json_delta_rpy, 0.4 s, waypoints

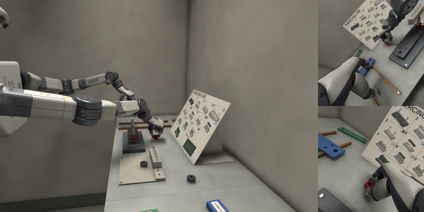R 739 106 804, 3 19 -98, 100 2 4, 9, tips 15 29 124, 15 62 126, 7 44 67, -10 40 59, -21 39 53. L 620 335 924, 0 0 -100, -88 47 0, 65, tips 15 -7 125, 24 -86 126, 7 -87 126, -10 -40 66, -22 -39 59. Base. Camera 431 -903 1209, 30 93 -22, 95 -31 0

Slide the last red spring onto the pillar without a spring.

{"right": {"position": {"x": -7.3, "y": 3.9, "z": 19.7}, "grip": 0.00, "thumb": {"thumb_x": 1.2, "thumb_y": 9.5, "thumb_z": -2.6}, "index": {"index_x": 1.2, "index_y": -9.4, "index_z": -2.6}, "middle": {"middle_x": 0.0, "middle_y": 0.0, "middle_z": -3.7}, "ring": {"ring_x": 0.0, "ring_y": 1.0, "ring_z": -2.2}, "little": {"little_x": 0.1, "little_y": 0.9, "little_z": -1.5}}, "left": {"position": {"x": -0.2, "y": 0.1, "z": -0.1}, "thumb": {"thumb_x": -0.1, "thumb_y": -0.3, "thumb_z": 0.0}, "index": {"index_x": 0.1, "index_y": 0.5, "index_z": -0.7}, "middle": {"middle_x": 0.0, "middle_y": 0.2, "middle_z": 0.0}, "ring": {"ring_x": 0.0, "ring_y": 0.0, "ring_z": 0.1}, "little": {"little_x": 0.0, "little_y": -0.3, "little_z": -0.7}}, "base": {"forward": 0.0, "left": 0.1, "turn_left": 0.0}}
